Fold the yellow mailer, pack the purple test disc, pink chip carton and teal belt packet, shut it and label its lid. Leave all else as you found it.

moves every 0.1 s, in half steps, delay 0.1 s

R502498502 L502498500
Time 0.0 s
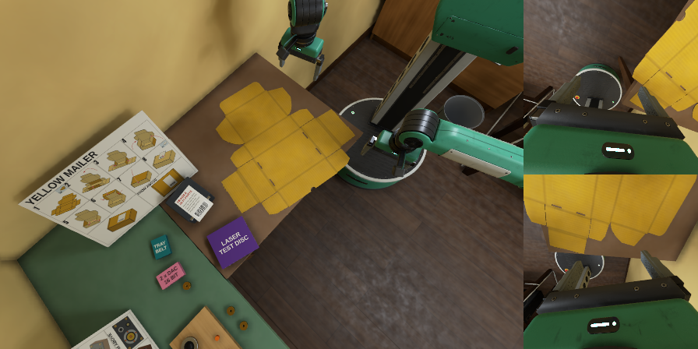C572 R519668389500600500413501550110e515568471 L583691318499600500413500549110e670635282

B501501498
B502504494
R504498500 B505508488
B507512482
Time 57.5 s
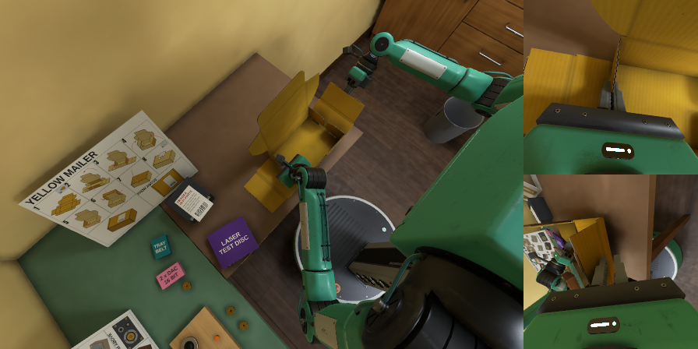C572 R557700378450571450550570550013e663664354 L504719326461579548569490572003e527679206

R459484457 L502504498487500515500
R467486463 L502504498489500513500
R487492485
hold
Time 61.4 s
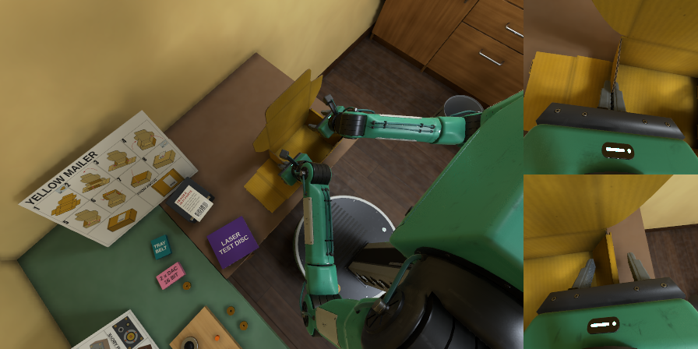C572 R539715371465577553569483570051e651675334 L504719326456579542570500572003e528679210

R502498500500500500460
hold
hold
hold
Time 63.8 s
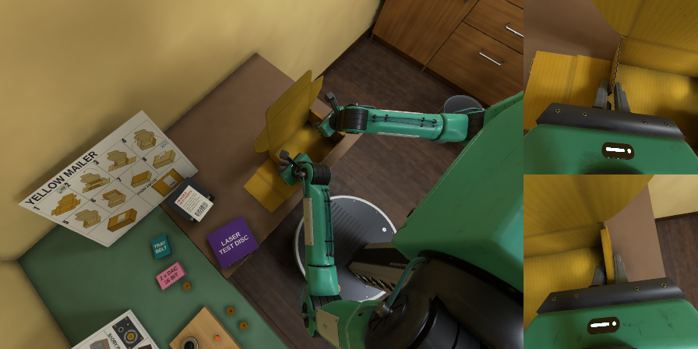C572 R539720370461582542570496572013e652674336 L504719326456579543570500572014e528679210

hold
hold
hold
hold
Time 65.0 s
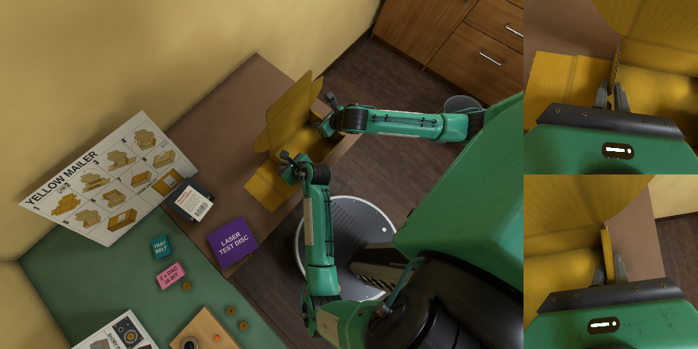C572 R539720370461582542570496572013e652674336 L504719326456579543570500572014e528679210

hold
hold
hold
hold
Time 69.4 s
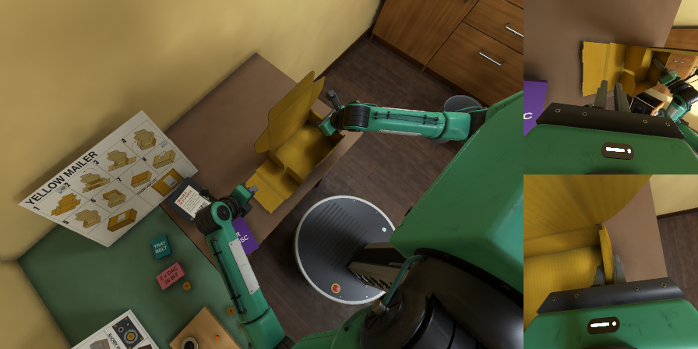C572 R539719369459583537570503571009e654674336 L478697295545573551552432552014e499665186

R504500502487500519500 L474562468
R504500502487500519500 L499570492
R502502502491500513500 L523556518
L537532537
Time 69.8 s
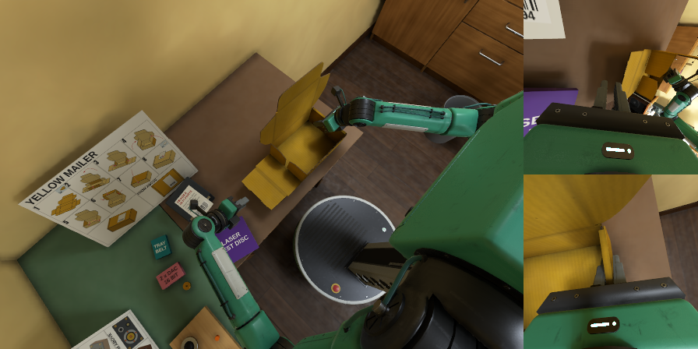C572 R539719370450582529569518570009e659672337 L473710290549570551549429551014e499664185

L549512548
L552498552
R500500500506500500500 L552472550
R500500500510500497500 L549446548500500500500
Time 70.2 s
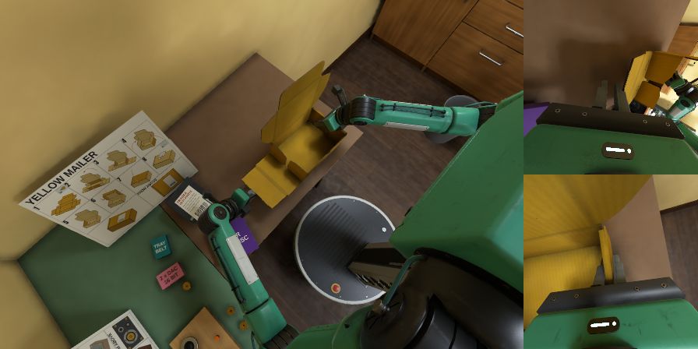C572 R540719370450582528569518570009e659671338 L482712300549571551549429551013e502668191

R494500496512498495500 L553442548
R492500493515498493500 L553450548
R491500491517498491500 L558464554
R496500496517500489500 L556472554e517520545
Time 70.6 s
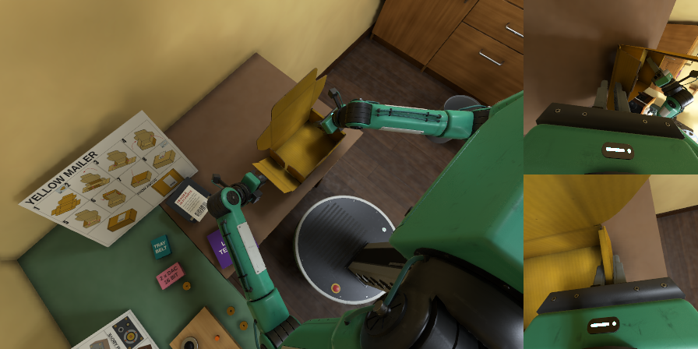C572 R539719370458583536570505571009e656673336 L492701309549571551549430551013e502670196

R496500496513500493500 L539482537
L517492513
hold
hold
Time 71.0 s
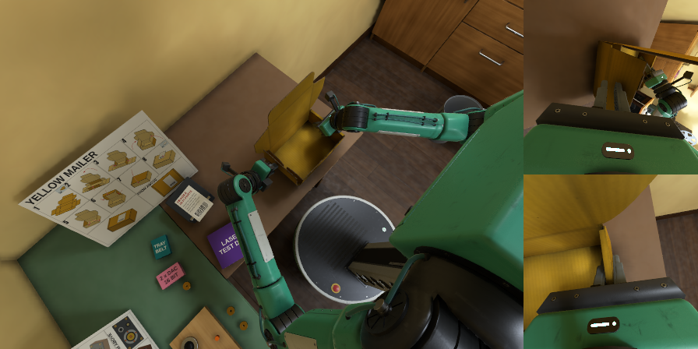C572 R539719369461583539570499572009e653674335 L498698316549571551549430551014e504672202

hold
L502500500
L502502500
hold
hold
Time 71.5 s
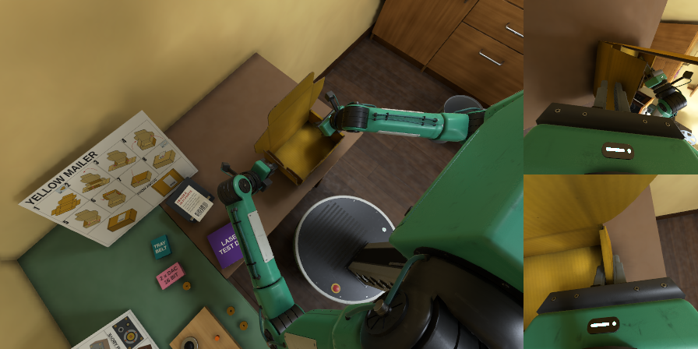C572 R539719369461583539570499572009e653674335 L498698316549571551549429551014e504672202

hold
L502500498500500500540
L502500498500500500540
L502498500500500500539
hold
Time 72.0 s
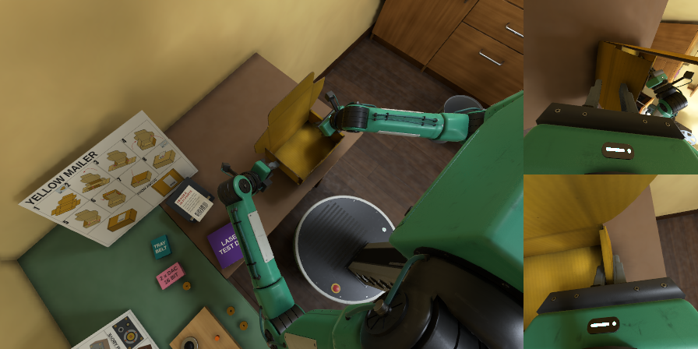C572 R539719369461583539569499572009e653674335 L498698316549571551549429551045e505672202

hold
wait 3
L506504504
L523516520
L536524533502498500500
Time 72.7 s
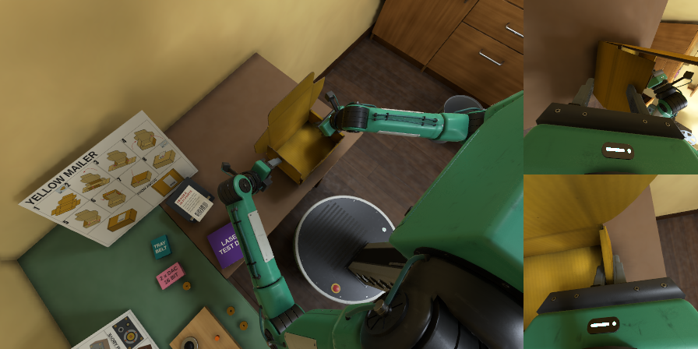C572 R539719369461583539570499572009e653674335 L498698317549571551549429551062e505672203

L537520539504494504500
L531514536505490510500
L526510534505486516500
L520508530498484528500
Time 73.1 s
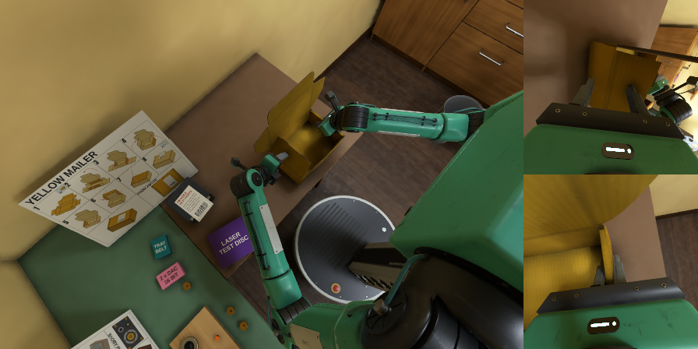C572 R539719369461583539570499572009e653674335 L505703324545571554549430551061e510675207

L512512527486482549500
L504514522477482566500
L497516520474482576500
L491520515474486576500
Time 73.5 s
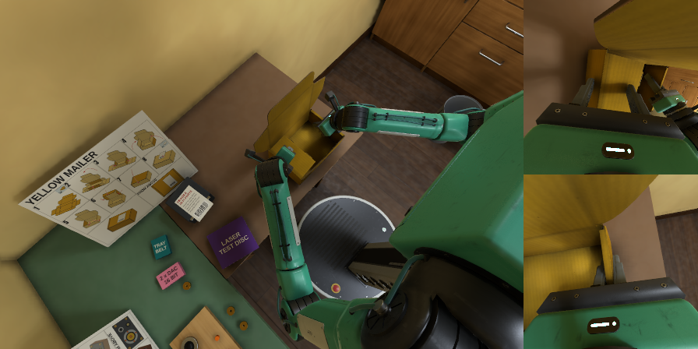C572 R539719369461583539570499571009e653674335 L507705329514585551562452562062e515677211

L487528511479490573500
L483534507487494563500
L486542505503496546500
L484540497508498533500
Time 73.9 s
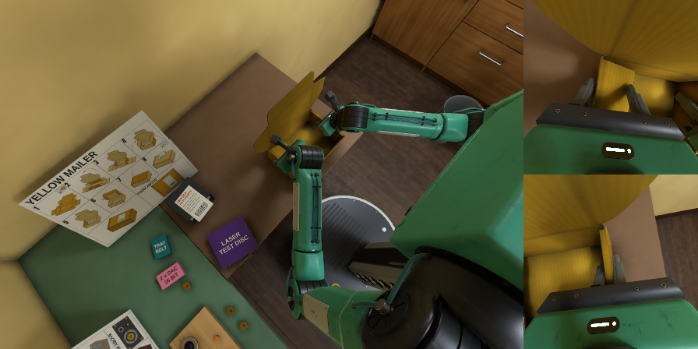C572 R539719369461584539570499571009e653674335 L505711333467586538570496572062e520679220

L472526478494500530500
L468508470482500527500
L478498478485500517500
R502500500506500498500
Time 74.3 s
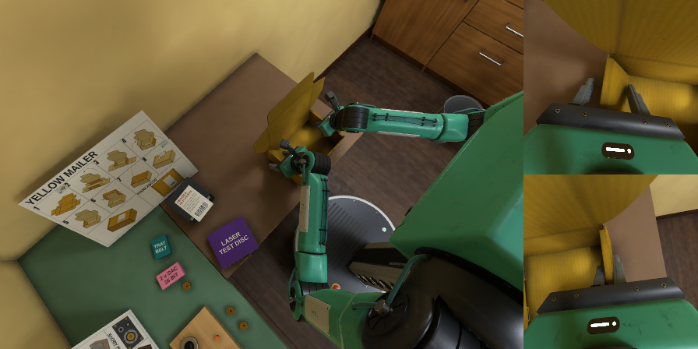C572 R539719369461583540570499572009e653674335 L500716330448578535569513571063e520679218

hold
hold
L500498498500500500460
L500500498500500500460
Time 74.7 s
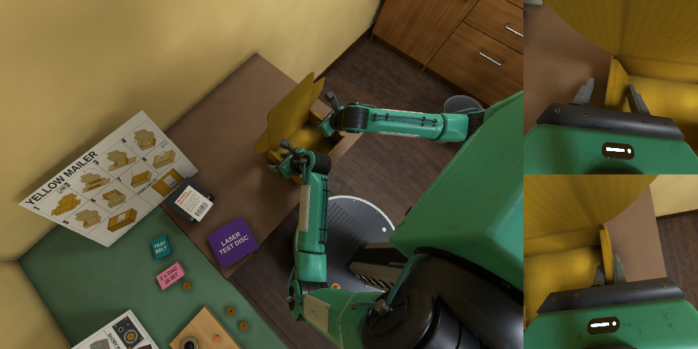C572 R539719369461583540570499572009e653674335 L499716329446578533568517571062e520679218

L500500498500500500460
L492500493498498502490
L494500494498498504490
L500500498498498504476
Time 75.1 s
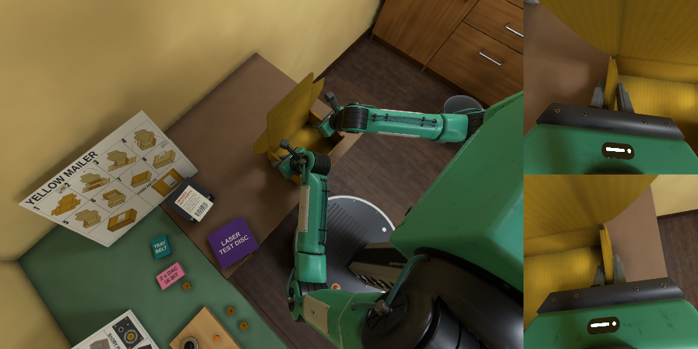C572 R539719369461583539570498572009e653674335 L499716329448578534569515571024e519679218

hold
L500500498
hold
hold
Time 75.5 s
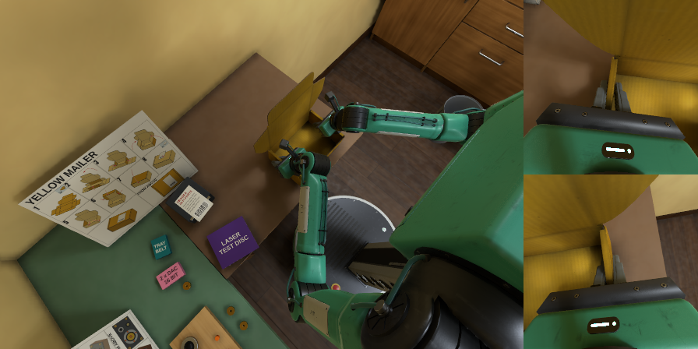C572 R539719369461583539570498572009e653674335 L499716329448578535569515571015e519679217

hold
R498494506512502503507 L502510500504498494507
R495490508518502505500 L504520502513498487500
R495500508518502505507 L504530500511498491500
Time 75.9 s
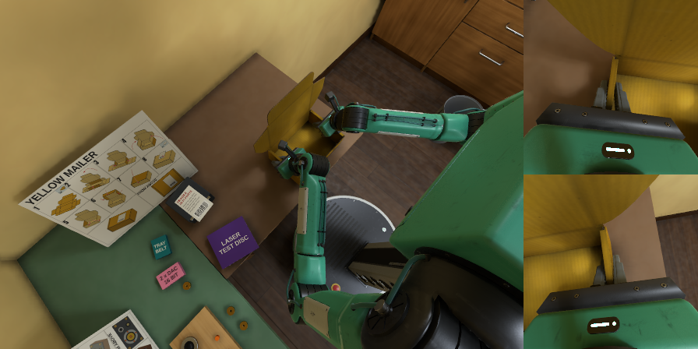C572 R538719369460582541570498572010e653674335 L500717329451579537570510571014e519679216

R498516504512502503507 L504532500504500496507
R500530502e498502494 L502540498
R500540502 L500546500
R500542502 L500546500
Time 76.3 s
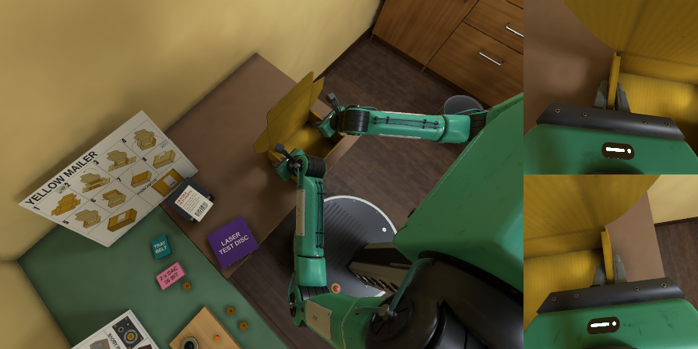C572 R538719370459580544569496572011e653674335 L500719329455581538570505572014e520678216

hold
hold
hold
hold
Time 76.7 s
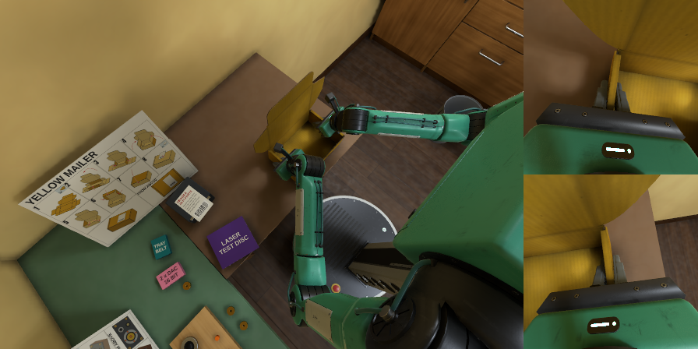C572 R538719370460581543569496572011e653674336 L501719329457582537570504571013e519678217

hold
hold
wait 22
R496516502505504508525 L498518502512498507523e501500480
R496496502501504512500 L498498504516498503500e498498476
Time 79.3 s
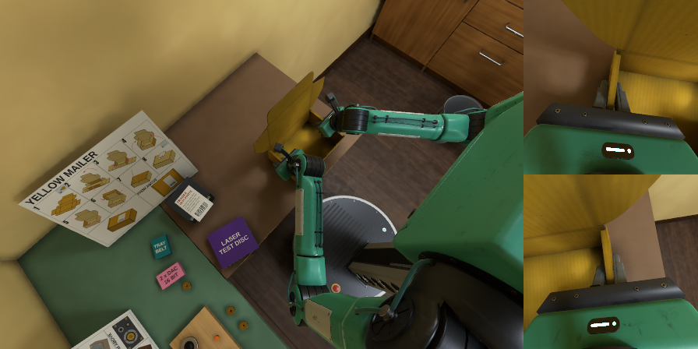C572 R538719370460581543569496572012e653674336 L501719329457582537570504571014e519678217

R496484502 L498486504
R498474502505502508500 L498478500
R511448489502502502500 L507460490506500504500
R526422480496502498500 L516442479500500500500
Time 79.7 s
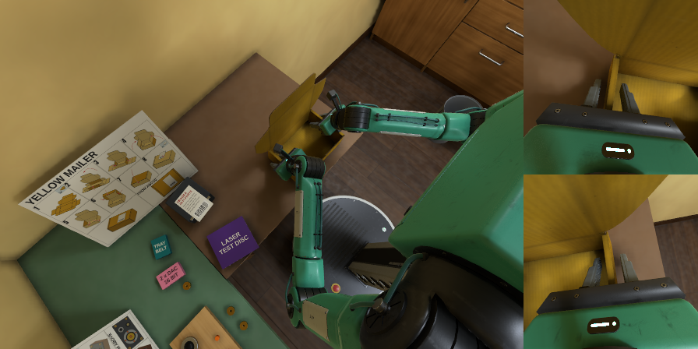C572 R538715370457580542570500571036e654674335 L500716330457580541570500572036e519679214

R531406482484506499500 L517422461496506502500
R534410495472514502500e505492518 L514418441490516505500e470488466
R535426517455526507500 L496438415485530515500e441474431
R533442537441534514500 L476468392482544525500e415454395
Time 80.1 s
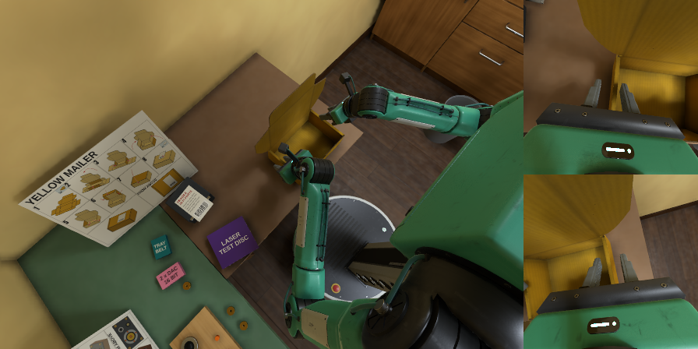C572 R545697368460585533575510566036e657673337 L504700320458581541575505566036e517677209

R531454548431540517500 L461492375480554533500e400428364
R532458553428542519500 L456502366479560539500e395400352
R532460555426544519500 L452506364479562541500e396374354
R528464554427544517500 L454508364479562539500e406354367
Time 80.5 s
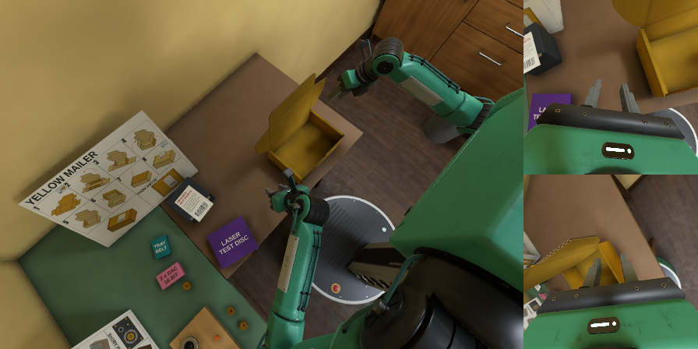C572 R551687378454589501585544528036e655673339 L495698295456577546589533531036e498663183

R514470555427542511500 L454508366477562538500e414336383
R496478554427540505500e445498540 L452506366477562538500
R472486550426538497500e460480577 L452506368479560539500
R456494551423536490500e467466598 L452506364479562539500
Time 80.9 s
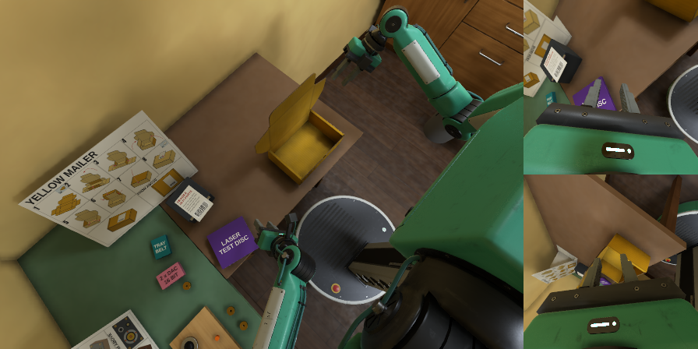C572 R552681390445578471583550476036e645674343 L486699267458573554580558484036e480630158

R446498552421534486500e449464590 L454508364479562539500
R444500550423532486500e444466576 L453506370479558537500
R449498542433528489500e444474556 L464506393484548531500
R459498537445524490500 L474504422486536523500
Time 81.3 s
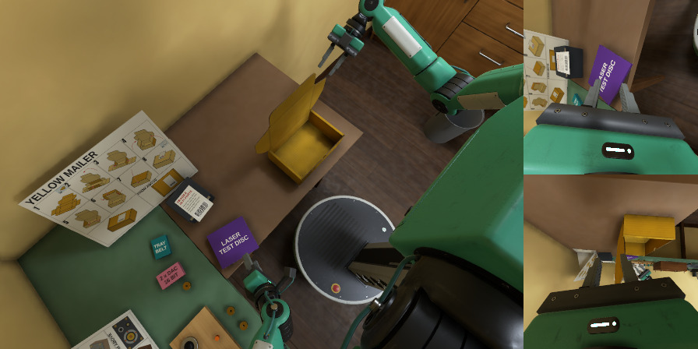C572 R541680400442560445576516437036e636667361 L476701240463571560548570447036e471595150

R477500518468514494500 L487502459493520514500
R494500506
R502500498500500500500
hold
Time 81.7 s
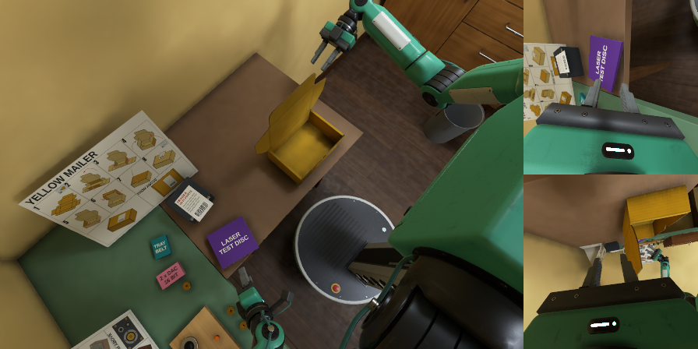C572 R536680404439550438571500430036e628664366 L473701232466571562534571438036e469586151

L502498500
hold
hold
hold
R504500500
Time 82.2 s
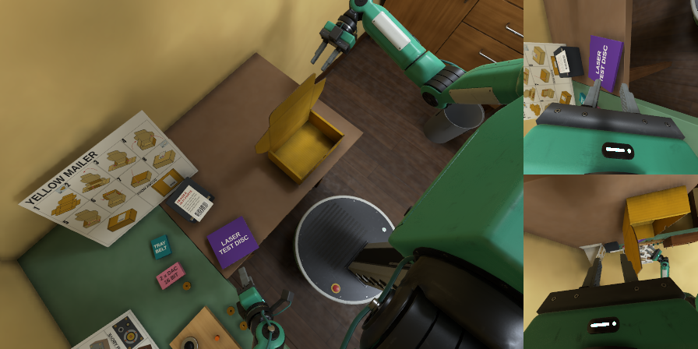C572 R536680404439550438571500430036e628664366 L473701232465571562535571438036e469586151

R504502502
hold
L502498502
hold
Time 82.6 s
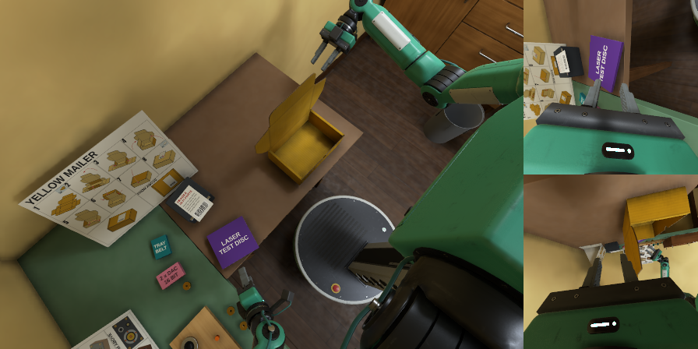C572 R536680404439550438571500430036e628664366 L473701232465571562535571438036e469586151

hold
L497510508512500507487
L490522521525500514500
L481542537544498525500
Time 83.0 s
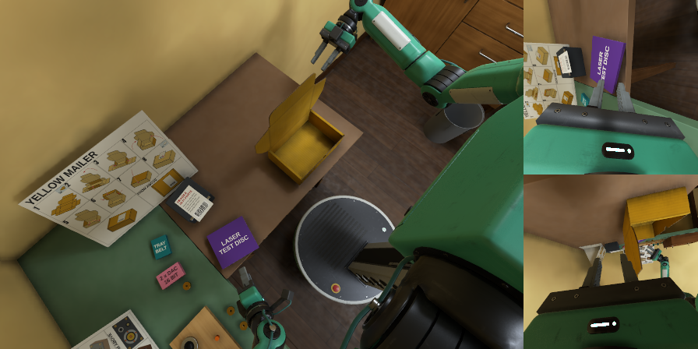C572 R536680404439550438571500430036e628664366 L473702234463566565533575442023e469588151

L477554546558498532500
L485564541552500528500
L492560527533500518500
L497544514515500511500
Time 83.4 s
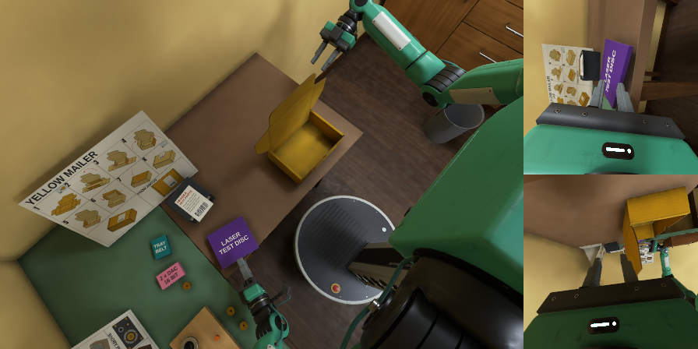C572 R536680404439550438571500430036e628664366 L469714242453532582516595472023e479614149

L500524504
L502510500500500500500
hold
hold
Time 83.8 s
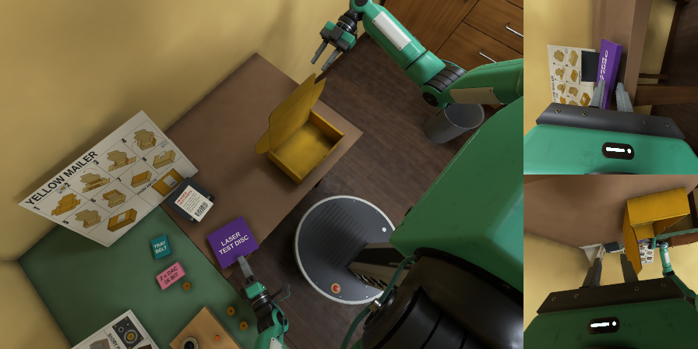C572 R536680404439550438571500430036e628664366 L468718243452527584513596477022e483624151

L502502500
L502502502
L499502510
L498500522
L496498532
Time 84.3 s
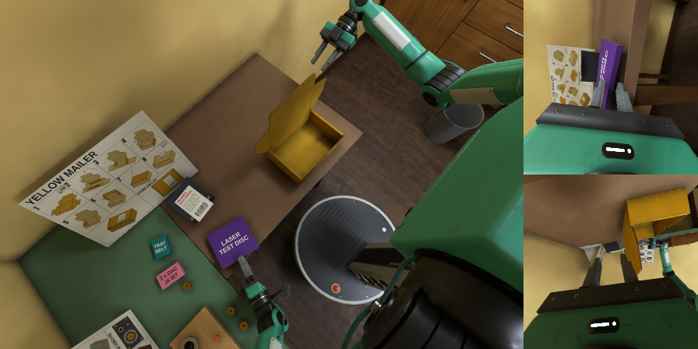C572 R536680404439550438571500430036e628664366 L468718244452527584513596476022e483624151

L494498534
L494498524
hold
hold
